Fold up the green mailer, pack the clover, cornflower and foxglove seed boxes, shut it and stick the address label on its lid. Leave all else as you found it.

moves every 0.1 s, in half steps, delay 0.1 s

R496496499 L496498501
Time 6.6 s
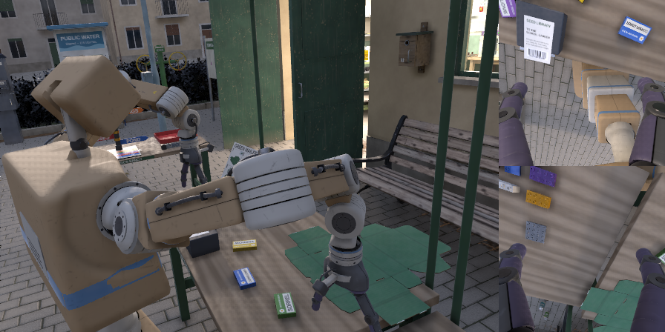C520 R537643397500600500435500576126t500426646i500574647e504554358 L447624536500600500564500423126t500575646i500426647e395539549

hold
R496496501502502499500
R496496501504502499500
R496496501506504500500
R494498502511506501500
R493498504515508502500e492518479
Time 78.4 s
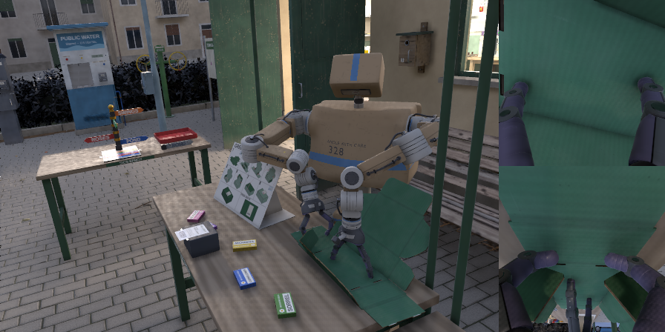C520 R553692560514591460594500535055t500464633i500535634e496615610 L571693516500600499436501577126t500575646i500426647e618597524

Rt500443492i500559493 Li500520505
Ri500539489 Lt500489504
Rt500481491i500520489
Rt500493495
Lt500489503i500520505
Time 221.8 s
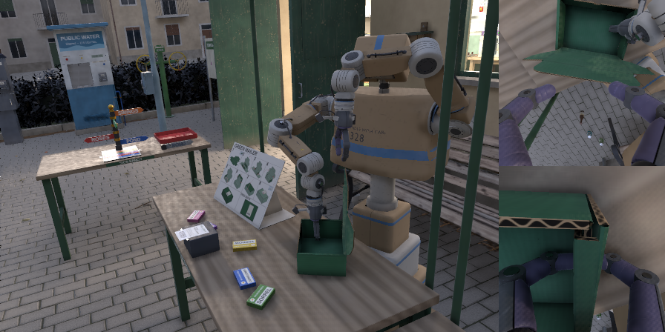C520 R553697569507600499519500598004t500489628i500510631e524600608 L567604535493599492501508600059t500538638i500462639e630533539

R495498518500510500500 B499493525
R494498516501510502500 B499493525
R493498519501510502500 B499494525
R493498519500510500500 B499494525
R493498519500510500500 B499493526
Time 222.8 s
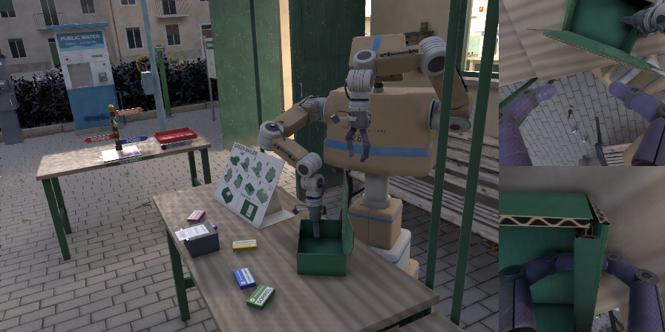C520 R553697569507600499519499598004t500489628i500510631e514600601 L579604530495599491481508598059t500538638i500462639e640533546

R493498519500512500500 B499494526
R494498516501512502500 B499493526
R494498516501510502500 B499493526
R495498518498510501500 B499493526
R493498519500510500500 B499494525
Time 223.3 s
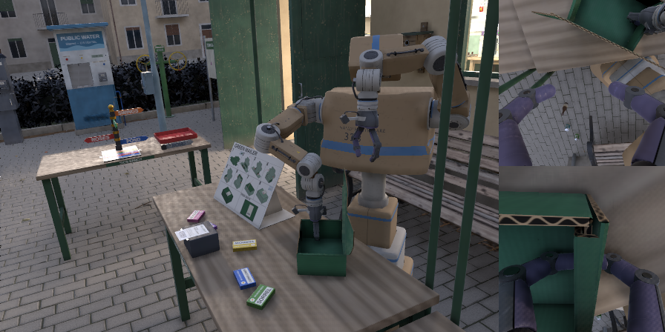C520 R553697569506600500519499598004t500489628i500510631e511600595 L585604528495599491472508596059t500538638i500462639e644533550

R495498518500510500500 B499494524
R494498516500510500500 B499494524
R494498516500508500500 B499494524
R494498516500508500500 B499494524
R494498516501510502500 B499494523
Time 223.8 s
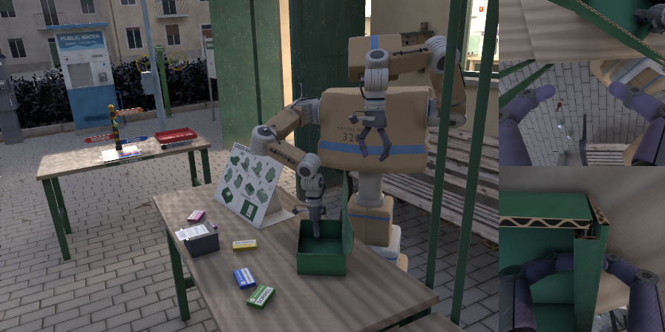C520 R553697569507600499519499598004t500489628i500510631e507601591 L590604527496599490464508593059t500538638i500462639e648533554

R494498516501510502500 B499494523
R494498516500508500500 B499494522
R494498516500508500500 B499494522
R494498514500508500500 B499495521
R495498514498508501500 B499495520
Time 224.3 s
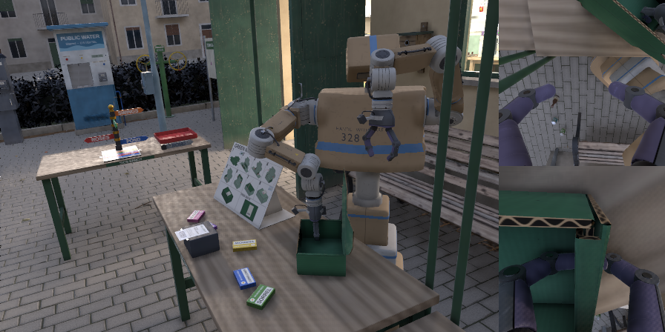C520 R552697569507600500519499598004t500489628i500510631e504602585 L596604527497599490456508589059t500538638i500462639e651533558

R497498513498508501500 B499495519
R495498514500508500500 B499495519
R495498514501508502500 B499495518
R497496513501506502500 B499495517
R497498513500506500500 B499496517
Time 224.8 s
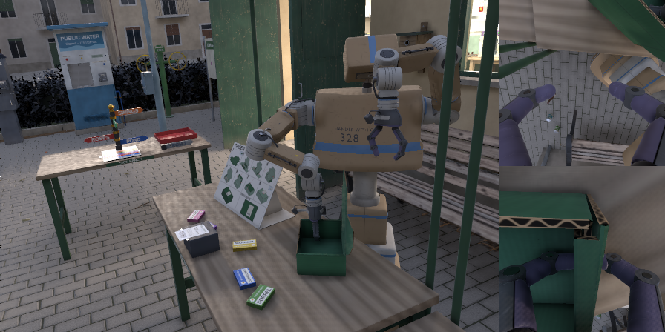C520 R552697569507600499519500598004t500489628i500510631e503602581 L601604527498599490450508586059t500538638i500462639e653533562

R497498511500506500500 B500496516
R496498509500506500500 B500496515
R496498509500506500500 B499496514
R496496509500506500500 B499497513
R499496511 B499497512
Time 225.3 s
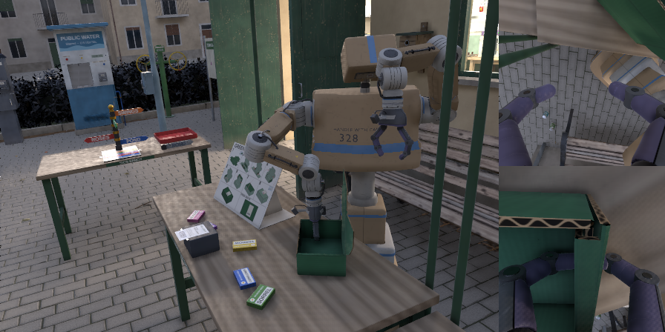C520 R552697569507600499519499598004t500489628i500510631e501602577 L605604527498599490445508583059t500538638i500462639e655533566

R498498509501504502500 B500497511
R498498509499504502500 B500498510
R500498506498504501500 B500498509
R499498504500504500500 B499498508
R499496504 B499498507
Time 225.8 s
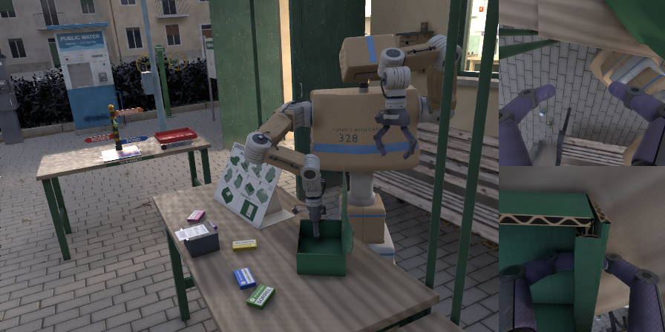C520 R552697569506600499519500598004t500489628i500510631e501603574 L607604528499599490442508581059t500538638i500462639e656533568

R500496506500502500500 B500499505
B500499504
R501498504 B500499504
hold
B500499502
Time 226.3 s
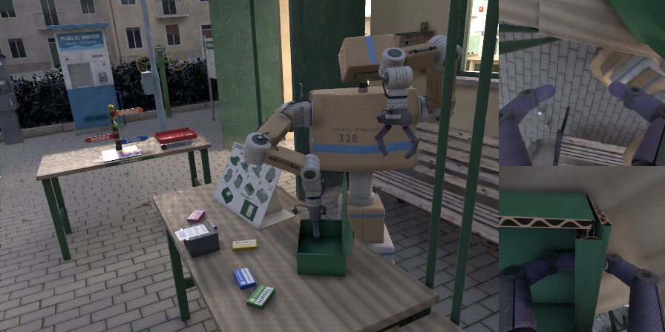C520 R552697569507600500519499598004t500489628i500510631e501603572 L609604528499599490440508580059t500538638i500462639e656533569

hold
hold
hold
hold
R499498502500494500500t500509494i500488495
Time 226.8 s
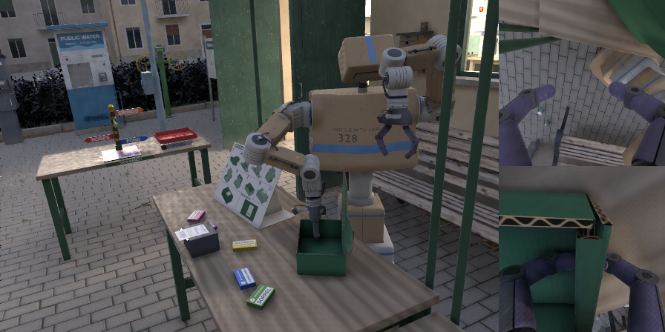C520 R552697569507600500518499598004t500489628i500510631e501603572 L609604528499599490440508579059t500538638i500462639e656533569

R495498504500490500500t500509493i500487494
R489496505500486500500t500510493i500486494
R485496506500484500500i500486493
R483498505498480501500
R481498505498478501500t500511492
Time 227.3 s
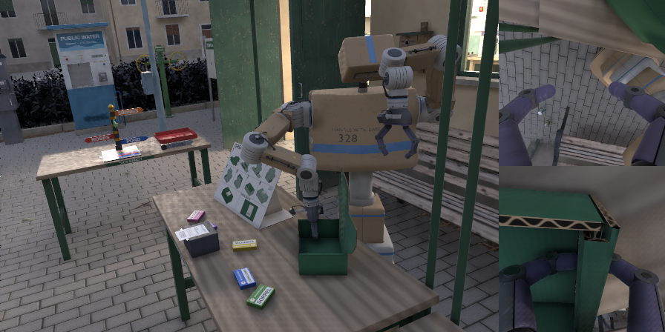C520 R549697569507600501507499600004t500489628i500510632e498602574 L609604528499599490440508579059t500538638i500462639e656533569

R477498506501476502500
R473498507501472502500
R471498508500470500500
R469498508500468500500
R469498506500468500500
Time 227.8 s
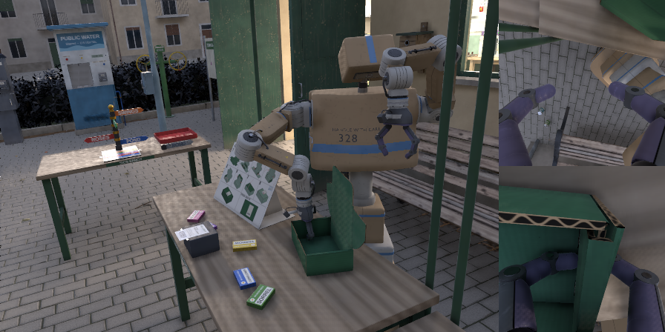C520 R542697571507600502483499599004t500490628i500510632e493601577 L609604528499599490440508579059t500538638i500462639e656533569

R468498505498468501500
R466498503498468501500
R463498502501466502500
R465498501501466502500
R465498499500466500500
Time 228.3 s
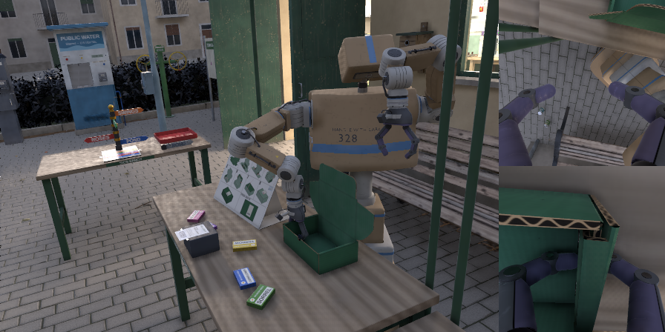C520 R533697571506600504455499589004t500490628i500510632e487599582 L609604528499599490440508579059t500538638i500462639e656533569

R466498499500466500500
R468498496498466501500
R468498496498466501500e492486508
R472498495500466500500e491484506
R473496493501468502500
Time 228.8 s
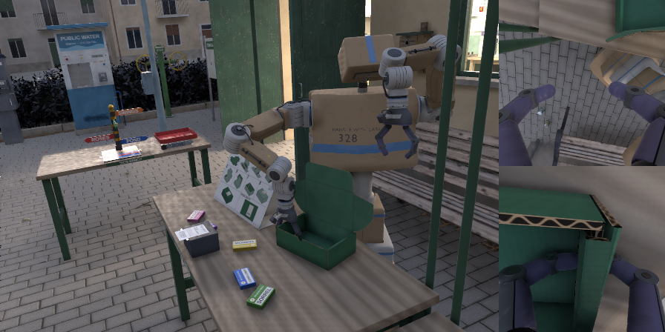C520 R525697570505600505432500573004t500490628i500510632e483596587 L609604528499599490440508579059t500538638i500462639e656533569

R475496492500468500500
R477498492498470501500
R481498493498472501500
R484496494500474500500
R486498494500474500500
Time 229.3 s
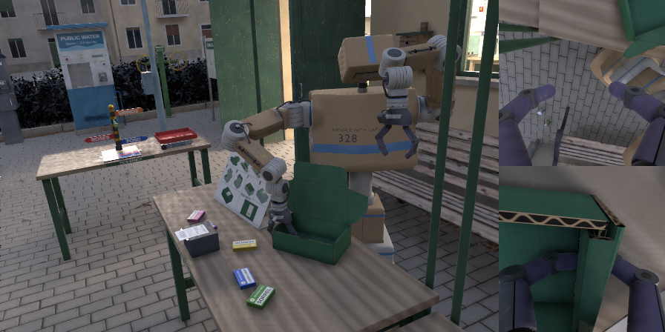C520 R518697568503600506413500550004t500490628i500510632e481594588 L609604528499599490440508579059t500538638i500462639e656533569

R488498495500478500500
R490496494499480502500
R490496494498482501500
R495498495500484500500
R497498497500488500500
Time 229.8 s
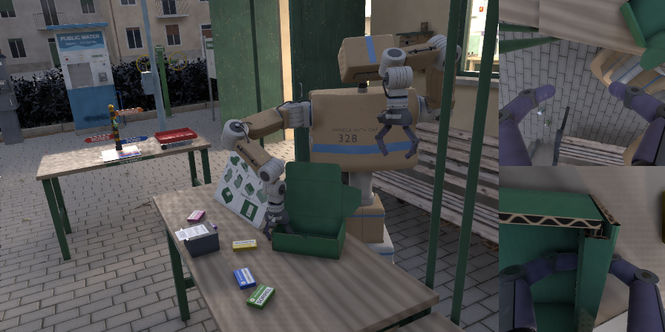C520 R514697566502600507405500533004t500490628i500510632e481593588 L609604528499599490440508579059t500538638i500462639e656533569

R498496499500492500500
R498498501500494500500
R501498502
hold
hold
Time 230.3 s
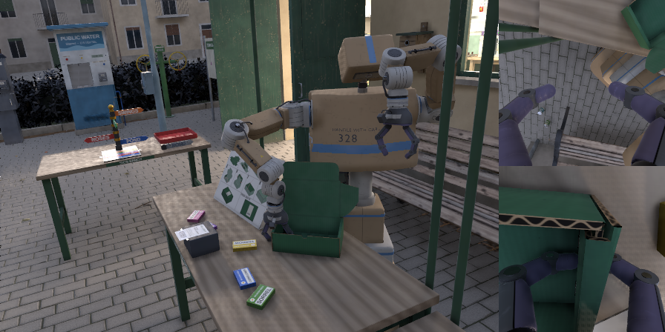C520 R513697566501600507404499527004t500490628i500510632e481593588 L609604528499599490440508579059t500538638i500462639e656533569

hold
hold
R506496500
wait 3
Rt500508495i500489495
Rt500503498i500496498
Rt500499500i500501500
Rt500497500i500503500
Rt500495500i500505500
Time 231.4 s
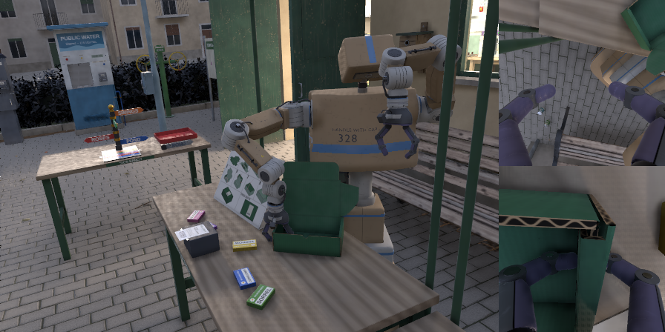C520 R514697565501600507404499527005t500489628i500511632e482593588 L609604528499599490440508579059t500538638i500462639e657533569

Rt500482501i500518499
Rt500478502i500520498
Rt500486502i500515499
Rt500495501i500506499
Rt500498502i500501500
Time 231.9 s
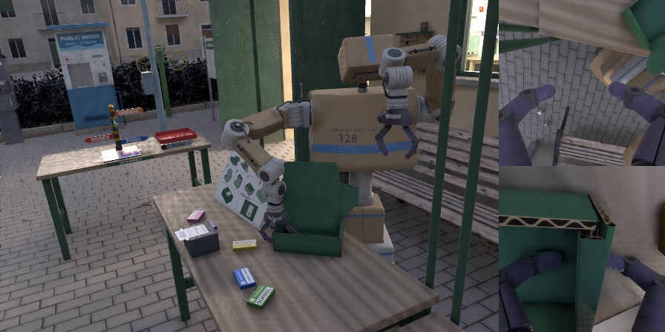C520 R514697565501600507404499527044t500469629i500530631e482593588 L609604528499599490440508579059t500538638i500462639e657533569

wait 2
Rt500499501
hold
Rt500499500
R502496501498502501500
R502492501
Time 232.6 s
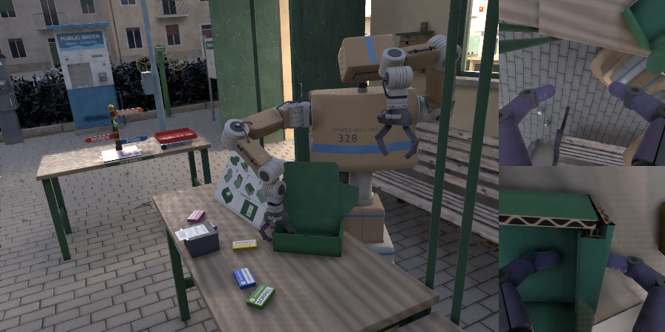C520 R514697565502600507404500527046t500468630i500531631e482593588 L609604528499599490440508579059t500538638i500462639e656533569

R502490501500502500500t500501500
R502490501500502500500
hold
hold
hold
R501454502499500498500
